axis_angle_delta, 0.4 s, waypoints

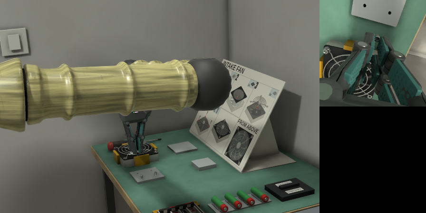R 688 115 78, 0 0 -100, -95 31 0, 8. Base. Camera -109 -1119 631, 57 78 -28, 80 -60 -6

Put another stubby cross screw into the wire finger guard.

position: 8.0 8.7 0.0; rotation: 0.00 -0.03 -1.00 5.6; gripper: 0.0
base: 0.0 0.0 0.0
